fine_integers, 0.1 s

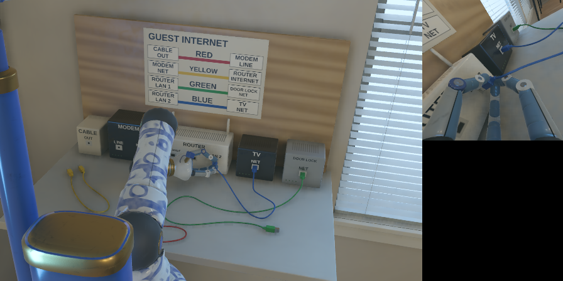R 694 -65 57, 52 -84 -12, -40 -11 -91, 6, tips 0 -15 146, 7 7 144, -3 8 143. Base. Camera -609 -237 848, 87 12 -47, 16 -99 4
69443,-6467,5718,-10639,20275,-20153,637,0,-1529,14631,741,671,14394,-340,754,14321,0,0,0

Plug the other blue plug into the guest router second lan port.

69500,-6756,6090,-10634,20279,-20159,379,0,478,13525,-969,-626,13088,1164,-649,13018,-2,-1,0
